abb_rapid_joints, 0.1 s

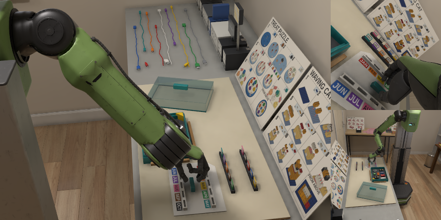R joints -32 40 105 -93 100, 176 -469 869, -28 -3 -96, 2 -100 3, 25, tips 15 28 124, 24 68 125, 6 67 125, -10 40 66. Torso joints 870. Base. Camera -821 -355 1789, 83 -4 -55, -8 -100 -5
MoveAbsJ [-32.0,40.0,105.2,-92.6,99.7], vmax, fine, tool0;
g_MoveTo 24.8;
Set_thumb [15.0,27.7,123.6];
Set_index [23.6,68.2,125.2];
Set_middle [6.2,66.7,124.8];
Set_ring [-9.9,40.4,66.0];
Set_torso [870.1];
Set_base [0.0,0.0,0.0];

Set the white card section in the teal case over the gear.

MoveAbsJ [-31.9,39.9,104.9,-92.5,99.6], vmax, fine, tool0;
g_MoveTo 24.0;
Set_thumb [15.0,27.7,123.7];
Set_index [23.6,68.2,125.1];
Set_middle [6.2,65.9,124.7];
Set_ring [-9.9,40.4,65.4];
